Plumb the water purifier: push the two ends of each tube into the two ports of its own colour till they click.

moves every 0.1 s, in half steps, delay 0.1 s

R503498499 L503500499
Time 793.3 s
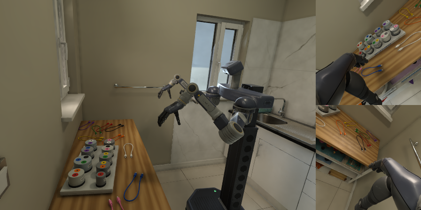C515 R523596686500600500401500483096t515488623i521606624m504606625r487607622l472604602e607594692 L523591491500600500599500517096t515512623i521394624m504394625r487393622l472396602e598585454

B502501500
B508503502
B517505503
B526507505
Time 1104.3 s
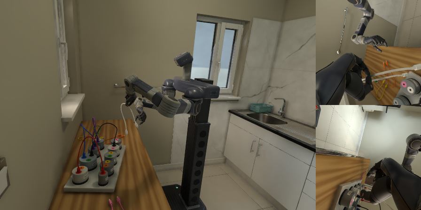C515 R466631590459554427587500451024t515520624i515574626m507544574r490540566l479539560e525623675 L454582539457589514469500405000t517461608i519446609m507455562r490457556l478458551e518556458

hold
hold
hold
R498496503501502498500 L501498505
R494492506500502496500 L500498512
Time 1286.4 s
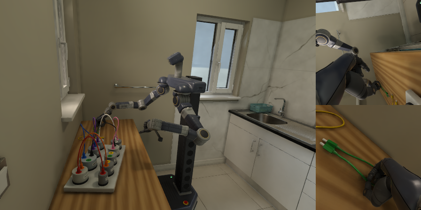C515 R372668642500600501405500470000t518538606i519552607m506543569r490540561l479539555e466619688 L480631548425554539454500411025t515481624i515426625m506457574r490460566l479461559e577618509

R502424501502482501500m500500497r500501497l500501498
R501410503502476501500m500500497l500501498
R502400501502470501500r500501498e475452520
R503394499503464502500t504526480m500501498
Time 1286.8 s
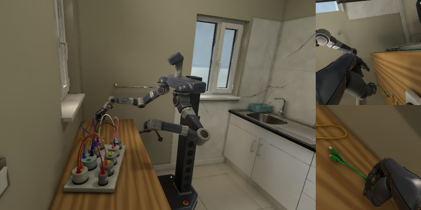C515 R372649642499600502411500455000t518538606i519552607m506543565r490541558l479541552e462611692 L480631548425554539454500411025t515481624i515426625m506457574r490460566l479461559e577618509

R504392498503460502500r499501499l500501499
R505394496502458504500
R512398491502456504500m500501499r499501499
R521402484502454504500r500501499e473444498
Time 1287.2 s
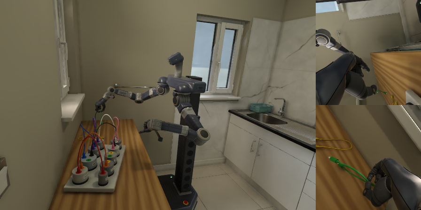C515 R372629642496600504426499433000t518538606i519552607m506544563r490541557l478541551e457602694 L480631548425554539454500411025t515481624i515426625m506457574r490460566l479461559e577618509

R527410477502454504500r500502499e477446496
R537420468502454504500
R547432458502454504500
R557442450502454504500
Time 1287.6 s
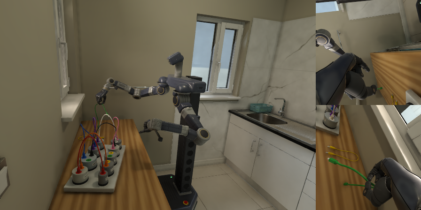C515 R378609637491600504453499412000t518538606i519552607m506545563r490543556l478542551e452591693 L480631548425554539454500411025t515481624i515426625m506457574r490460566l479461559e577617509

R563454442501456505500
R571464437501456505500
R576470433501456505500e489492480
R577474431500458504500e488492477
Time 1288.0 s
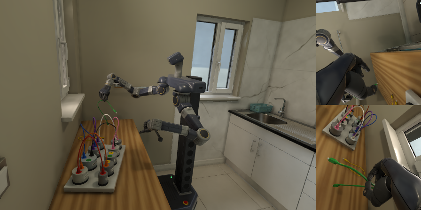C515 R391599624486599502485500401000t518538606i519552607m506545563r490543556l478542551e450588689 L480631548425554539454500411025t515481624i515426625m506457574r490460566l479461559e577618509

R578478429499458502500e487494470
R578478429499458502500
R578478429500458504500
R579478430497458505500
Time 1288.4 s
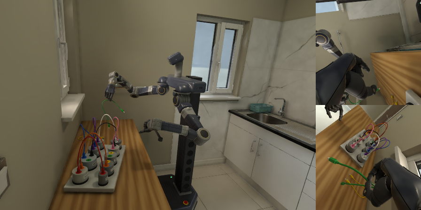C515 R407594608483599497518500402000t518539606i519552607m506545563r490543556l478542551e447587683 L480631548425554539454500411025t515481624i515426625m506457574r490460566l479461559e577617509

R578478432498458503500
R576478433498460503500e487486451
R576478433496460502500e488482449
R573478433496460502500
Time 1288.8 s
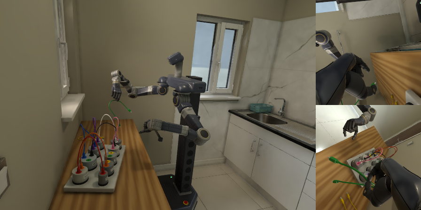C515 R423589592482598490547500412000t518539606i519552607m506545563r490543556l478542551e444585673 L480631548425554538454500411025t515481624i515426625m506457574r490460566l479461559e577618509

R566480441498464503500
R558484448498468503500
R549486459496474502500
R539488469497480501500
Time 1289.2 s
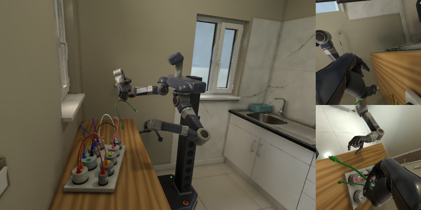C515 R437585578483597484570500428000t518539606i519552607m506545563r490543556l478542551e442581660 L480631548425554539454500411025t515481624i515426625m506457574r490460566l479461559e577618509

R529490478497484501500
R521494484497490501500
R511496493500494500500
R504498500500498500500
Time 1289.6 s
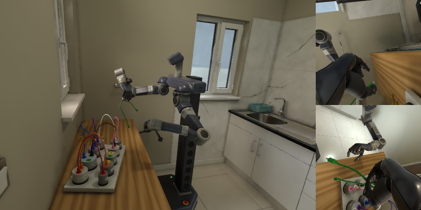C515 R444583572484597480578500437000t518539606i519552607m506545563r490543556l478542551e442580654 L480631548425554539454500411025t515481624i515426625m506457574r490460566l479461559e577618509

hold
hold
hold
hold
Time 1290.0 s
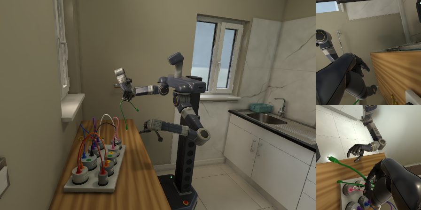C515 R444583571484597480579500438000t518539606i519552607m506545563r490543556l478542551e442580653 L480631548425554539454500411025t515481624i515426625m506457574r490460566l479461559e577618509

hold
hold
R502500504
hold
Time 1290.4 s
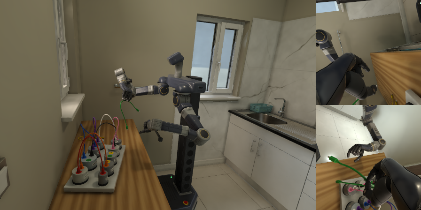C515 R444583572484597480579500438000t518539606i519552607m506545563r490543556l478542551e442580654 L480631548425554539454500411025t515481624i515426625m506457574r490460566l479461559e577618509

hold
hold
R501498503
B500504500
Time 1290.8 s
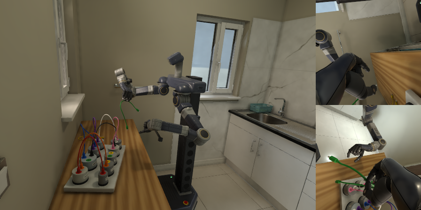C515 R444584572484597480579500438000t518539606i519552607m506545563r490543556l478542551e442580654 L480631548425554539454500411025t515481624i515426625m506457574r490460566l479461559e577618509

B500512500
B500521499
B500530498
B500539498
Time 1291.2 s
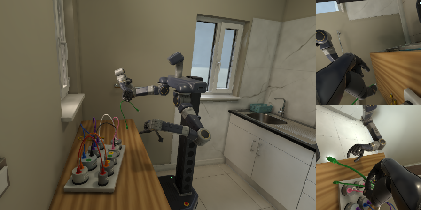C515 R446583567484597479578500438000t518539606i519552607m506545563r490543556l478542551e445580646 L482631543426555538454500411025t515481624i515426625m506457574r490460566l479461559e579618501

B500546499
B500551498
B500556498
B500560498
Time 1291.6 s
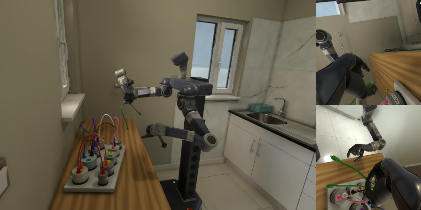C515 R451583550484597480578500438000t518539606i519552607m506545563r490543556l478542551e449580632 L487631526426554539454500411025t515481624i515426625m506457574r490460566l479461559e584618486

B500562498
B500562497
B501562497
B501561498
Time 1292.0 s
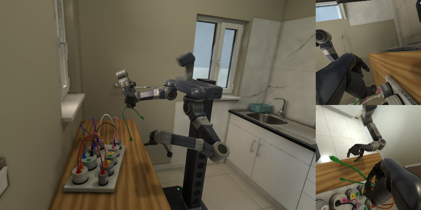C515 R459583521484597480578500437000t518539606i519552607m506545563r490543556l478542551e459580600 L495631497426554540453500412025t515481624i515426625m506457574r490460566l479461559e592618453

B500558498
B500553498
B500547498
B500540498
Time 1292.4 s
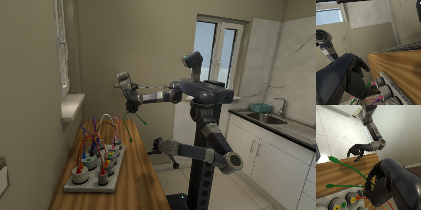C515 R465583500484597480577500437000t518539606i519552607m506545563r490543556l478542551e464580583 L500631476426554540452500412025t515481624i515426625m506457574r490460566l479461559e597618435

B500533499
B500525499
B500516499
hold
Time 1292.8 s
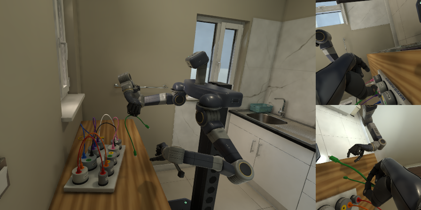C515 R469583487484597480577500436000t518539606i519552607m506545563r490543556l478542551e469580569 L504631462426554540452500412025t515481624i515426625m506457574r490460566l479461559e600618421

hold
hold
hold
hold
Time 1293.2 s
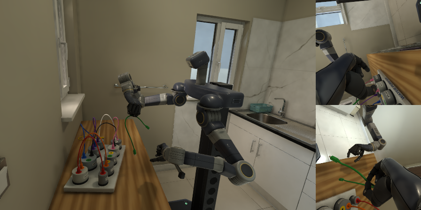C515 R469583487484597480577500436000t518539606i519552607m506545563r490543556l478542551e469580568 L504631462426554540452500412025t515481624i515426625m506457574r490460566l479461559e600618419

hold
hold
hold
hold
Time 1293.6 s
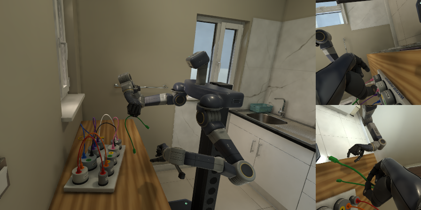C515 R469583485484597480577500436000t518539606i519552607m506545563r490543556l478542551e469580568 L505631461426554541452500412025t515481624i515426625m506457574r490460566l479461559e601618419

hold
hold
hold
hold
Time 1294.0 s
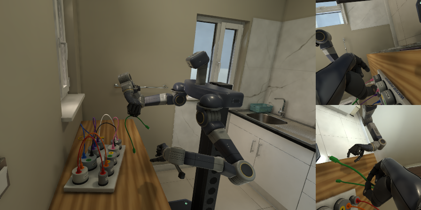C515 R469583486484597480577500436000t518539606i519552607m506545563r490543556l478542551e469580568 L504631461426554540452500412025t515481624i515426625m506457574r490460566l479461559e600618419

hold
L488488516503492495500
L474474533506484490500
L464466546507480483500
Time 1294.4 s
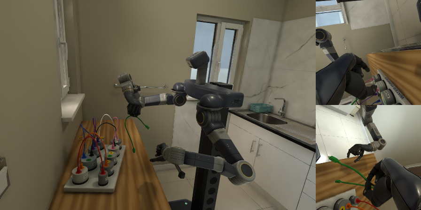C515 R469583486484597480577500436000t518539606i519552607m506545563r490543556l478542551e469580568 L503630462426555539454502411025t515481624i515426625m506457574r490460566l479461559e600618419

L458462549508476482500e453488469
L457460551508474482500e447482465
L458462549508476482500e440478463
L462464545508478486500e442478469
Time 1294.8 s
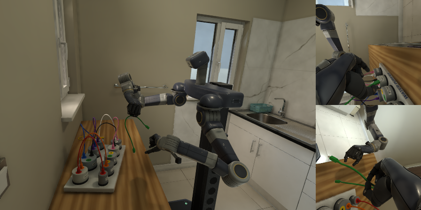C515 R469583486484597480577500436000t518539606i519552607m506545563r490543556l478542551e469580568 L495623472429563530471512405025t515481624i515426625m506457574r490460566l479461559e590615413

L469470538507482488500
L483482522504488493500
L497494510
hold
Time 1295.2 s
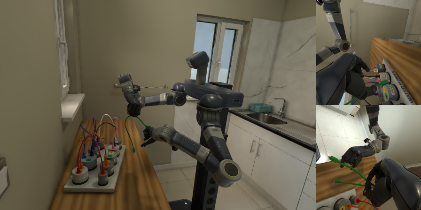C515 R469583486484597480577500436000t518539606i519552607m506545563r490543556l478542551e469580568 L488617479432569524484518403025t515481624i515426625m506457574r490460566l479461559e579611407

hold
hold
hold
hold
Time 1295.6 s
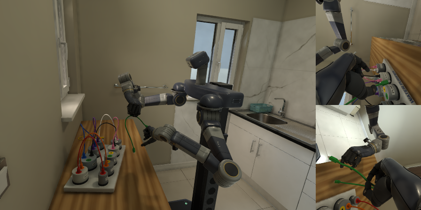C515 R469583486484597480577500436000t518539606i519552607m506545563r490543556l478542551e469580568 L488617479431568524485518403025t515481624i515426625m506457574r490460566l479461559e579611408

hold
hold
L501498503
hold
L501500503
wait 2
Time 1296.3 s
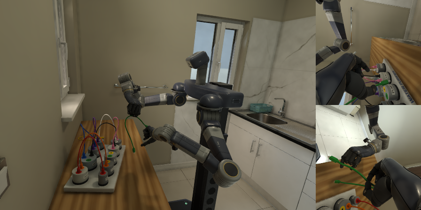C515 R469583486484597480577500436000t518539606i519552607m506545563r490543556l478542551e469580568 L488617480431569524485518403025t515481624i515426625m506457574r490460566l479461559e579611408

L483516506501500505500
L462534510502498508500
L453540514502498508500
L454534513500500507500
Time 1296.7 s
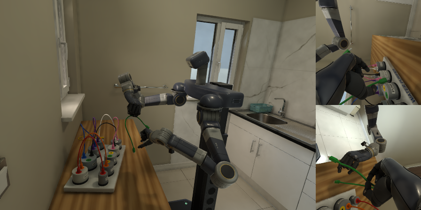C515 R469583486484597480577500436000t518539606i519552607m506545563r490543556l478542551e469580568 L481623481428565524485519403025t515481624i515426625m506457574r490460566l479461559e576616411

L456526512500500504500e463508504
L462516510
L479508509
hold
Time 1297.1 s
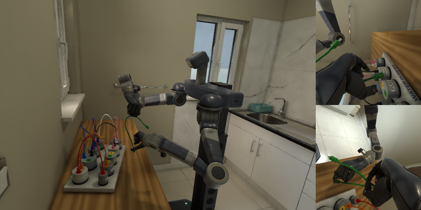C515 R469583486484597480577500436000t518539606i519552607m506545563r490543556l478542551e469580568 L473627483427564524484519403025t515481624i515426625m506457574r490460566l479461559e569617411

hold
hold
L503498499t500497500i500503500
L501496498t500496500
